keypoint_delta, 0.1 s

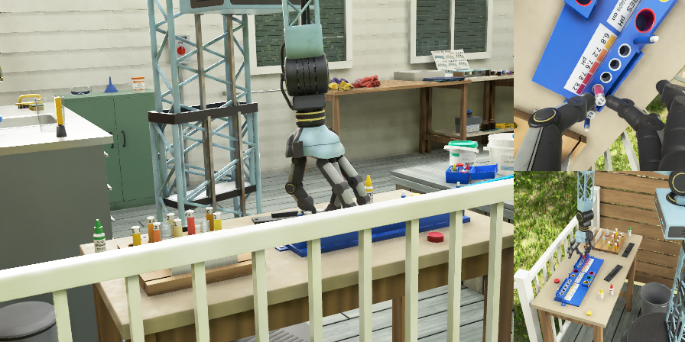R 112 347 1202, 6 100 -3, 81 -7 -58, 14, tips 0 -18 176, 30 94 176, 0 18 178, -30 95 176. Camera 432, -1 21 98, 100 5 0

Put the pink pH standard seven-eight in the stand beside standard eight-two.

R500498500496501502504500497t500497500i500502499m500503500r500502499
